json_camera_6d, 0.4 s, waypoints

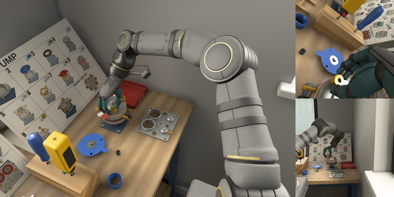R -114 31 739, 4 72 69, -76 47 -45, 20, tips 13 23 105, 21 55 105, 6 55 105. Base. Camera 638, -3 -72 -69
{"arm": {"position": [-0.114, 0.031, 0.739], "rotation": [0.651, 0.510, -0.563, -0.758, 0.471, -0.451], "gripper": 0.020, "thumb": [0.013, 0.023, 0.105], "index": [0.021, 0.055, 0.105], "middle": [0.006, 0.055, 0.105]}, "base": [0.000, 0.000, 0.000]}

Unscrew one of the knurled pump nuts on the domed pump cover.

{"arm": {"position": [-0.112, 0.031, 0.739], "rotation": [-0.356, 0.649, -0.672, -0.934, -0.223, 0.278], "gripper": 0.021, "thumb": [0.014, 0.023, 0.105], "index": [0.021, 0.055, 0.105], "middle": [0.006, 0.056, 0.105]}, "base": [0.000, 0.000, 0.000]}
